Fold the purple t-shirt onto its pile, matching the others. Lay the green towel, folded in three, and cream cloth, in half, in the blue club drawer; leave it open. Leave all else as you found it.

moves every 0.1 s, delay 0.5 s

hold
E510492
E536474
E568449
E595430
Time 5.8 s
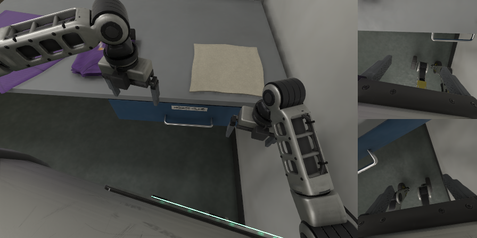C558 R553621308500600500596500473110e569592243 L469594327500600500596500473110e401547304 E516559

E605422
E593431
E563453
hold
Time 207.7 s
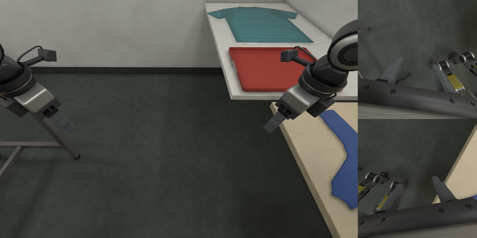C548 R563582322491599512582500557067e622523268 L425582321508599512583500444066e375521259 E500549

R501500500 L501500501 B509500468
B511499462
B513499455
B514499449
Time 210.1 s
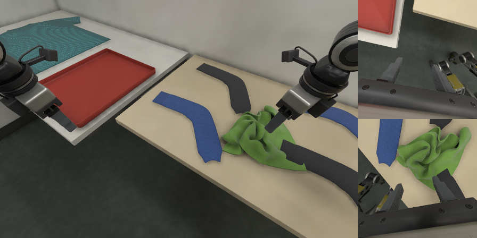C548 R563582321491599512582500557067e623523264 L425582321508599512583500444066e376521264 E500549

B516499442
B515499447
B513499453
L500500499 B511500459
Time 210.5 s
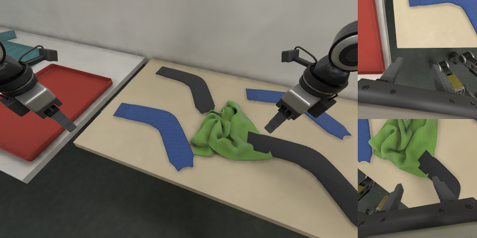C548 R563582321491599512582500557067e622523267 L425582321508599512583500444066e375521259 E500549

L499500499 B509500465
R499500500 B508500472
B506500479
B504500485
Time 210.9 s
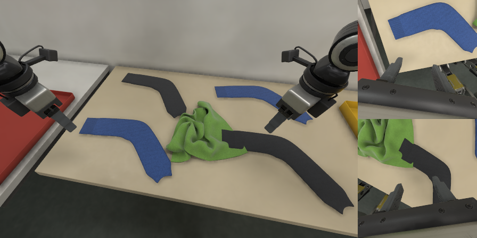C548 R563582321491599512582500557067e622523267 L425582321508599512583500444066e375521259 E500549

R499499500 L499500499 B502500492
hold
hold
hold
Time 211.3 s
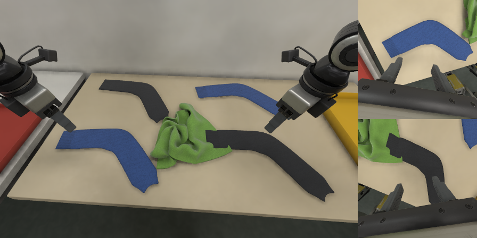C548 R563582322491599512582500557067e622523267 L425582321508599512583500444066e375521259 E500549

hold
R484508499498504499491
R467516498497508499483
R460519498497510498500
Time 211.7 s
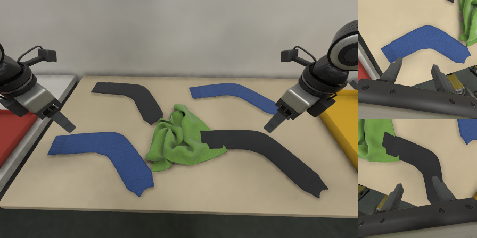C548 R562582322491599512582500557067e622523267 L425582321508599512583500444066e375521259 E500549

R461518498497510498491
R462518498496510499500
R462518498496510499492e470505531
R461518498497510499500
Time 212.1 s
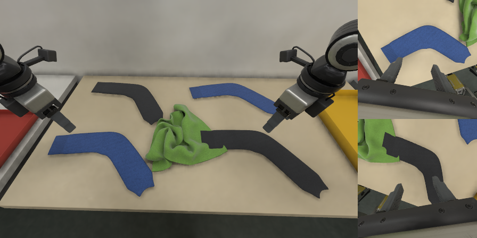C548 R560583322492599511583500555059e620523270 L425582321508599512583500444066e374521259 E500549

R461518498497509499492
R461519498496509499500
R464519498497509499500
R475522498498506499500
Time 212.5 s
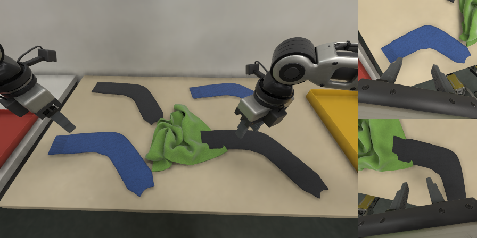C548 R543591320496600507591501542041e609526285 L425582321508599512583500444066e375521259 E500549

R487525499500502500497
R493527500e491511503
R494525500
R496515500
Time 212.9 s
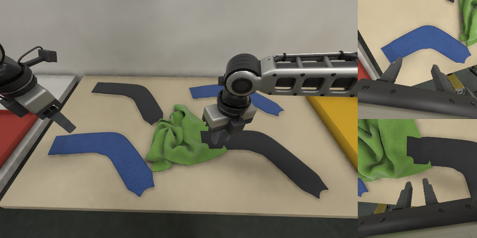C548 R526599320499600501596500529025e594531297 L425582321508599512583500444066e375521259 E500549

R498505500500500500500
hold
hold
R501511500
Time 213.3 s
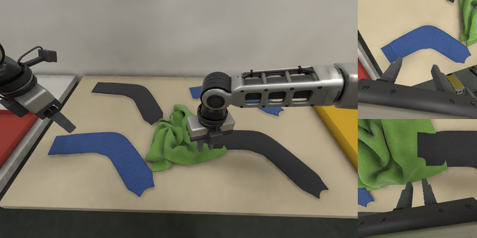C548 R518610319500600500597500523022e586536300 L425582321508599512583500444066e375521259 E500549

R501521500
R501516500
R500505500
R500500500
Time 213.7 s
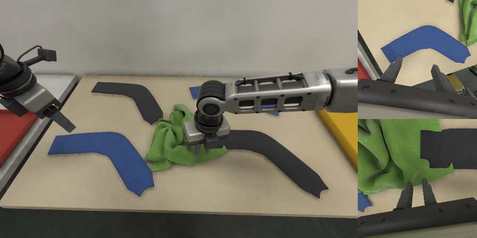C548 R517614319500600500597500523022e584538301 L425581321508599512583500444066e375521259 E500549

hold
hold
R500501500
hold
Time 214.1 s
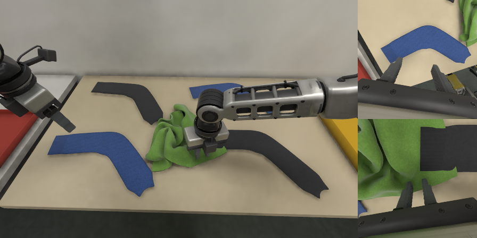C548 R517619319500600500597500523022e583541300 L425582321508599512583500444066e375521259 E500549

R500501500
R500501500
hold
R500501500
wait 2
R501501499
R503501494
R505501489
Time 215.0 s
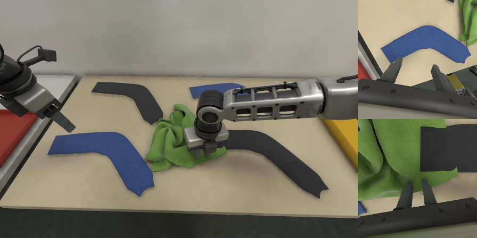C548 R517620319500600500597500523022e583541300 L425582321508599512583500444066e375521259 E500549

R506501486
R506502485
R506502485
R506502487
R504502491499499499500
hold
